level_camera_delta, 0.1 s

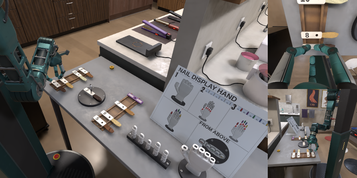R -391 637 802, 0 100 0, 32 0 -95, 27, tips 0 -14 153, 12 7 152, -32 19 153. Base. Camera 701, 5 66 75, 100 -8 0

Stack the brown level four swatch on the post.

R500532500500500500499t500500500i500500500m500500500 B500500500
